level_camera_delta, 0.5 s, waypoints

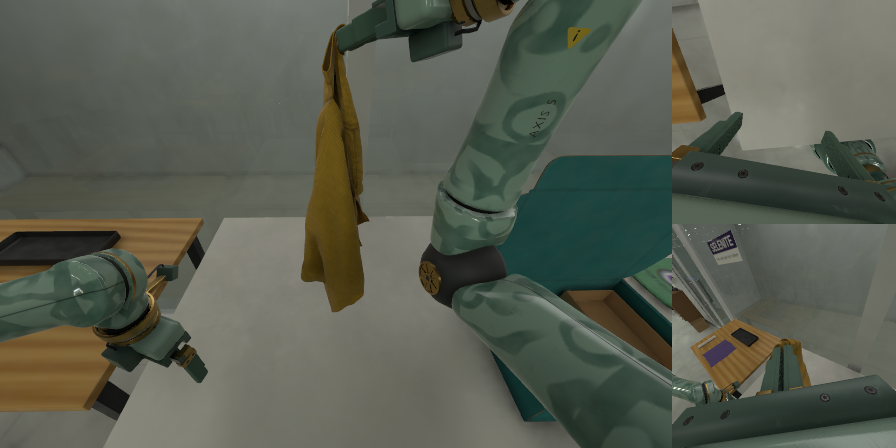R 17 20 354, -67 34 66, 70 0 71, 3. L -281 458 191, 0 100 0, 95 0 -32, 110. Base. Head 0 39. Camera 590, 0 63 78, 100 0 0

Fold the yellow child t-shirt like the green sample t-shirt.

R500500500500500500498 L500500500 B500500500 E500499
